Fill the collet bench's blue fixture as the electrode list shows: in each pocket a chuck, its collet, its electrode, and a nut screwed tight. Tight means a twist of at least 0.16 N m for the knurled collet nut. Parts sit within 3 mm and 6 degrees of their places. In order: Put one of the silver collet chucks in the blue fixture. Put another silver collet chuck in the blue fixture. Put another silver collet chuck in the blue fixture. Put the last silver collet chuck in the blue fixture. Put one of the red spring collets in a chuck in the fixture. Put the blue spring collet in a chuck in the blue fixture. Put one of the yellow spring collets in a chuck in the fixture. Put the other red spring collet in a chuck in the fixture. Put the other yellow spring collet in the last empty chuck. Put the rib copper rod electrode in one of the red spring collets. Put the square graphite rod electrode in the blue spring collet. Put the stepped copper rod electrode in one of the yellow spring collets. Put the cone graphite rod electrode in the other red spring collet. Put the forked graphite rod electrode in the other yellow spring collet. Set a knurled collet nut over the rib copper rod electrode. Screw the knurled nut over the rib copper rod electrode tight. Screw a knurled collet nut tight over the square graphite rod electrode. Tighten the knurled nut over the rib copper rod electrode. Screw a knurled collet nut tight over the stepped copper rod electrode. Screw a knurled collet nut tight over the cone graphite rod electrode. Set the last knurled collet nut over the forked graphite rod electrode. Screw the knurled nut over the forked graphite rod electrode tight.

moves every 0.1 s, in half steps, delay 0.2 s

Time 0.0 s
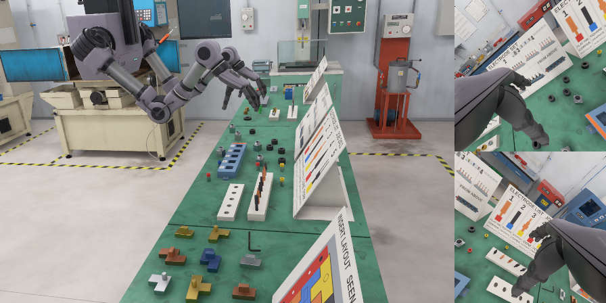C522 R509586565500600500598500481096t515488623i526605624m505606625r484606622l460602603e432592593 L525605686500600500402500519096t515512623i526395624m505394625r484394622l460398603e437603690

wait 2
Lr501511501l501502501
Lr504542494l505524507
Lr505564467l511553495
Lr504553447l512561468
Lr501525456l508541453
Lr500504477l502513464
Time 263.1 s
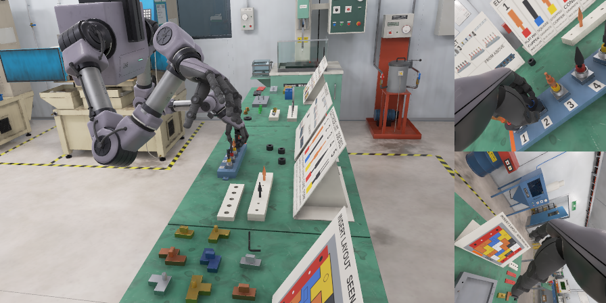C522 R491556432492582443590481460096t515488623i526605624m505606625r484606622l460602603e424583470 L503650643500600499401500515030t515475625i523429625m505431625r489460565l473462559e399601656

L500502503503574500500t500495499i500502499m500502499
L500500503500596500500t500488497i500506499m500503498r500499498l500500498
L500500503499604501500t501482495i499508498m500505497r500500497
L500500503499606501500i499509498m500507497l500500497
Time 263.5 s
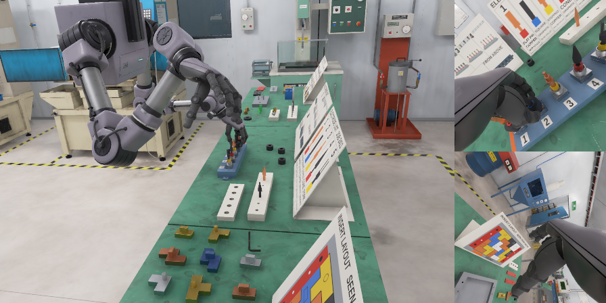C522 R491556432492582443590481460096t515488623i526605624m505606625r484606622l460602603e425583470 L503650643500600501411500546027t515474624i523430625m505433625r489460566l473462560e404597671

L500500500499606501500m500507498r500500497
L500498500499600501500t501489497i499507499m500505499
L500498500499560501500t500496499i500502500m500502500r500499500l500500501
L499500501499514501500t500501500i500499500m500499500r500500502
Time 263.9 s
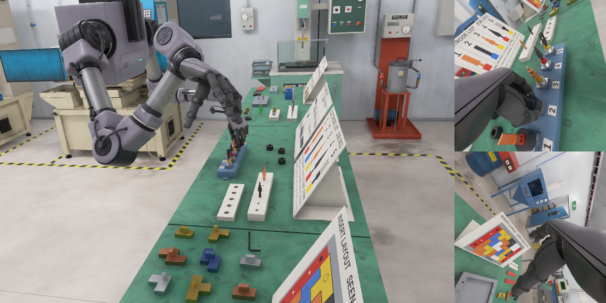C522 R491556432492582443589481460096t515488623i526605624m505606625r484606622l460602603e425583471 L504650643501600501469499595025t515472624i523430625m505433625r489460562l473462557e421593679

L497500500499460501500
L497500500500416503500i500499500m500499500
L496502499500398500500t500501500i500499500m500499500
L497502497499394499500t500502500i500497500m500497500
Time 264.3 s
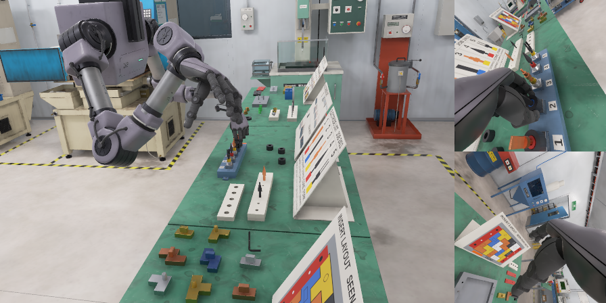C522 R492556432492582443590481460096t515488623i526605624m505606625r484606622l460602603e425583470 L504650643500600501466499594028t515473624i523429625m505432625r489460563l473462558e417592680

L499500496499394499500t501502500m500498499
L500498497501396499500t500499500i500502500m500502500r500500503l500500502
L500498497501416499500t500496500i500505500m500504500
L500500497501440499500r500500502
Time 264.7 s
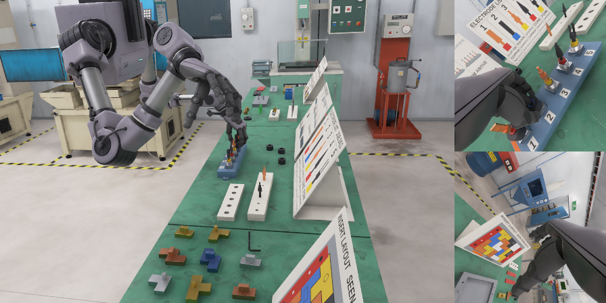C522 R491556432492582443590481460096t515488623i526605624m505606625r484606622l460602603e424583470 L503650643499600499410499543033t515475624i523426625m505429625r489460564l473462558e401599665

L500500500503488500500t500501500i500505500m500499500
L500502500503534500500t501499500i500501500m500501500
L501502504501572499500t501493498i500503499m500503499r500500499l500500499
L500500503500594500500t501485496i500505498m500507498r500500497l500500497
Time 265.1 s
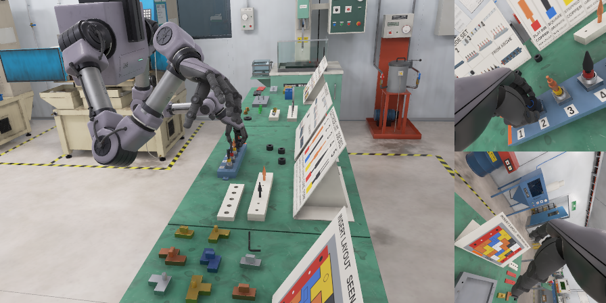C522 R491556432492582443590481460096t515488623i526605624m505606625r484606622l460602603e425583470 L503650642499600500402499517029t515475624i522431626m505431625r489460566l473462560e400601659

L500498503500604500500t501481495i499507498m500508497
L501498501499608501500t500484496i499508498r500500497
L503498503499610501500r500500497l500500498
L503498503499602501500t500489497i500506499m500507498r500500498
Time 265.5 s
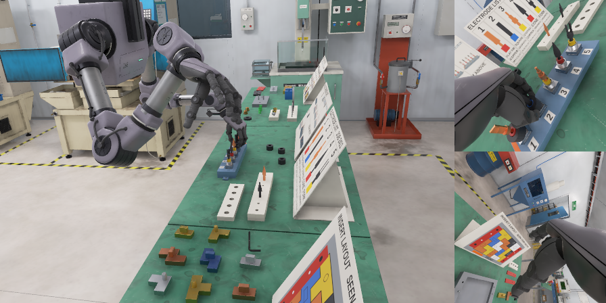C522 R491556432492582443589481460096t515488623i526605624m505606625r484606622l460602603e425583470 L503650643500600501435499576025t516472624i522431625m505432625r489460564l473462557e412593678

L501498501497560500500t500496499i500502499m500502499r500500501l500500499
L500498500499516501500t500501500i500499500m500499500l500500501
L499500501500460503500
L500500500500416500500t500501500i500499500m500499500
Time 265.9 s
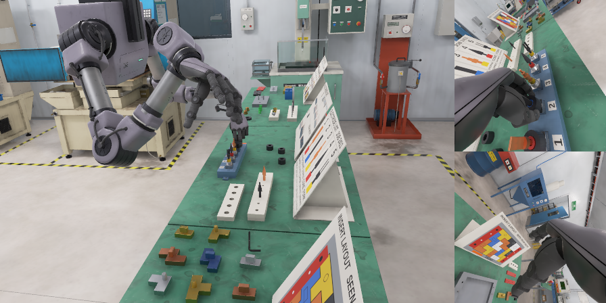C522 R492556432492582443589481460096t515488623i526605624m505606625r484606622l460602603e425583470 L503650643501600500486500599027t516473624i522431625m505431625r489460562l473462555e423593679

L497500500500398500500i500499500m500499500
L497500497499394499500t500502500i500498500m500498500
L500500497500394497500m500498500
L500500497501400499500t499499500i500501500m500502500r500500503l500500503
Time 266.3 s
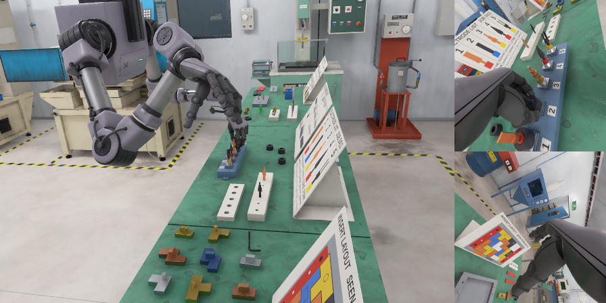C522 R491556432492582443590481460096t515488623i526605624m505606625r484606622l460602603e424583470 L503650643499600500432499574030t516474624i523429625m505429625r489460563l473462557e408595675

L500500497501414499500t499496500i500504500m500505500
L500500497501434499500
L499500499501464499500t500501500i500504500m500505500
Lt501498499i500501500m500502499
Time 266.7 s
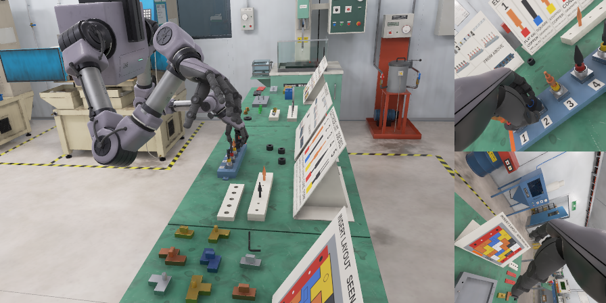C522 R491556432492582443590481460096t515488623i526605624m505606625r484606622l460602603e425583470 L503650643499600499401500515029t514474624i523430625m505431625r489460566l473462559e399602655

Lt502491498i500503499m500505498r500500498l500500499
Lt502483496i500505499m500507497r500500497l500500497
L500500500t502482495i500507498m500508497
Lm500509497r500500497
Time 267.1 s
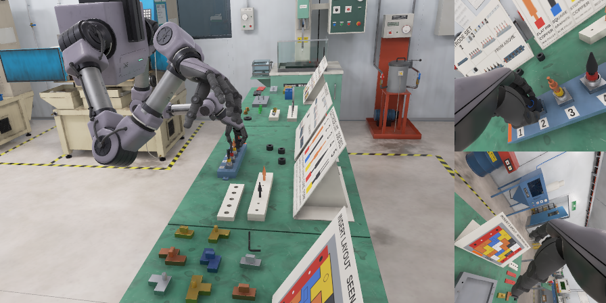C522 R491556432492582443589481460096t515488623i526605624m505606625r484606622l460602603e425583470 L503650643500600500400500506027t515474624i522431625m505432625r489460565l473462559e398602653

Lt501483496r500500497l500500498
L501502501t501484496l500500498
Lr500500497l500500498
Ll500500498
hold
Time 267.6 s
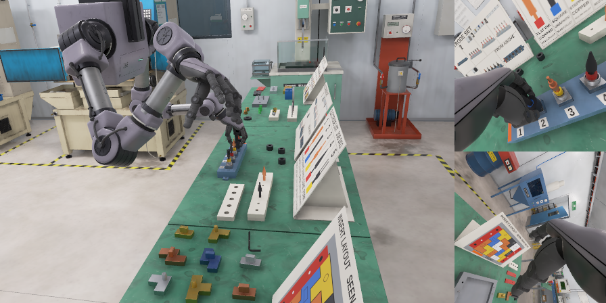C522 R491556432492582443589481460096t515488623i526605624m505606625r484606622l460602603e425583470 L503650643500600500400500506025t515473624i522432625m505432625r489460560l473462555e398602653

Lt501483495r500499497l500499498
L500500500500512500500
L500500500500534500500
L500502503500562500500r500499499l500499498
L500502503500586500500
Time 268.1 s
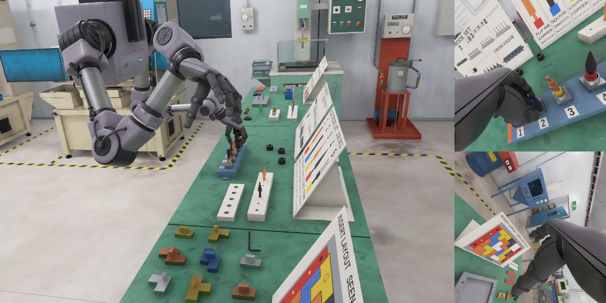C522 R491556432492582443590481460096t515488623i526605624m505606625r484606622l460602603e425583470 L503650643500600500401500512025t515472624i522432625m505432625r488459557l473461553e399601657

L500502503500600500500
L500502503499606501500
L500502503499606501500
L500502503499608501500
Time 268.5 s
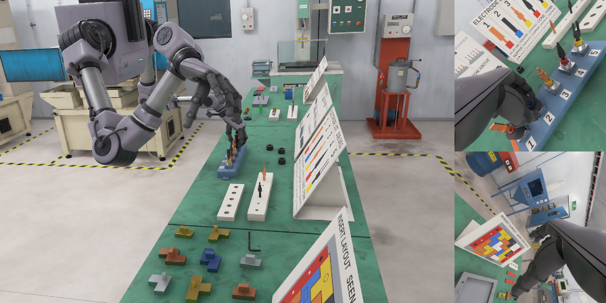C522 R491556432492582443589481460096t515488623i526605624m505606625r484606622l460602603e425583470 L503650643500600501428499569025t515472624i522432625m505432625r488458556l472460551e410594677

L501500501499584501500t500492498i500504499m500505498
L501500501499538501500t500501500i500501500m500501500
L499502501499486501500i500499500m500499500
L499502501501436501500t500501500
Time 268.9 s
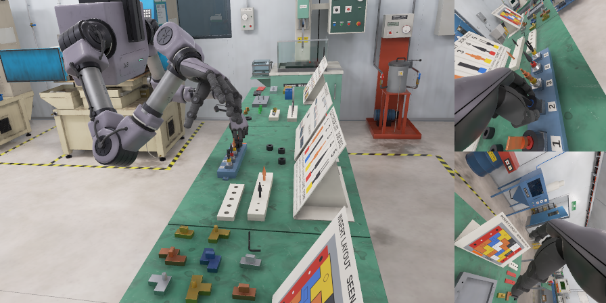C522 R491556432492582443589481460096t515488623i526605624m505606625r484606622l460602603e425583470 L503650643501600500485500599026t515472624i522431625m505432625r488458556l472460551e424593679

L497502500501406501500i500499500m500499500
L499500499499396499500t500501500i500499500m500499500
L499500499499392499500t500503500i500498500m500497500
L500500497500394497500
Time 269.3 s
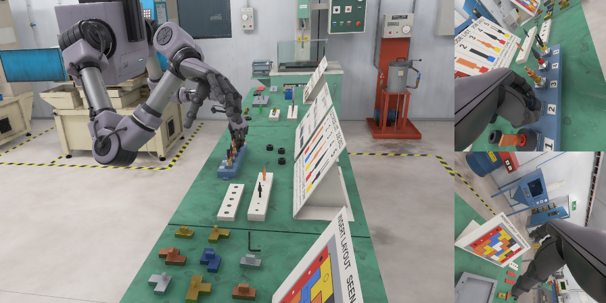C522 R491556432492582443590481460096t515488623i526605624m505606625r484606622l460602603e425583470 L503650643499600501440499580029t515474624i523429625m505430626r488458556l472460551e410594677

L499500496501404499500t500497500m500505499r500502510l501502509
L499498496501424499500
Li500499500
L500500500501512499500t500501500m500501500
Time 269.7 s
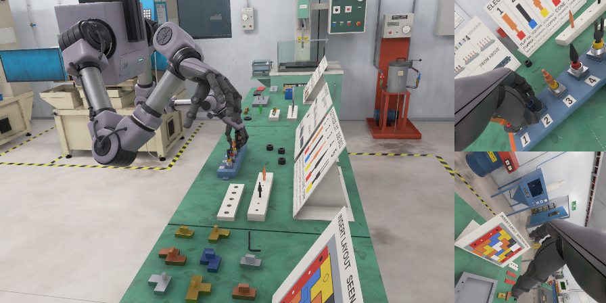C522 R491556432492582443590481460096t515488623i526605624m505606625r484606622l460602603e425583470 L503650643499600499402499521031t515475624i523427625m505430625r489460561l473462555e399601657

L500502503503556500500t501494499i500503500m500503499r500500499l500500499
L501500504503586500500t501487497i499506499m500506498r500500497l500500497
L501500501500602500500t501483495i499508499m500508497
L501498501499606501500r500500497l500500497
